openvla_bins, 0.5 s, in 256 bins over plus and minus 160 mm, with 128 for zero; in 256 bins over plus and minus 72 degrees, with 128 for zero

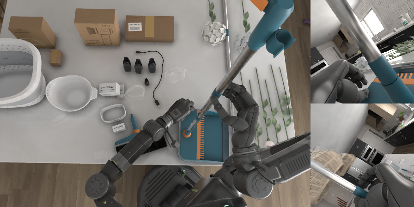R 158 -24 613, -74 -68 0, 67 -72 18, 27, tips 15 25 124, 21 68 125, 4 68 125, -13 68 122, -28 68 109. L 160 33 1183, 48 -8 87, -60 69 40, 8, tips 15 -36 124, 21 -58 126, 3 -59 125, -13 -59 122, -27 -61 109. Camera 2171, 1 -28 -96

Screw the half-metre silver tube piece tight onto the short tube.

129 125 130 128 117 90 106 128 123 128 128 133 128 128 133 128 128 134 128 128 134 128 128 128 128 128 128 128 48 128 128 128 128 128 128 128 128 128 128 128 128 128 128 128
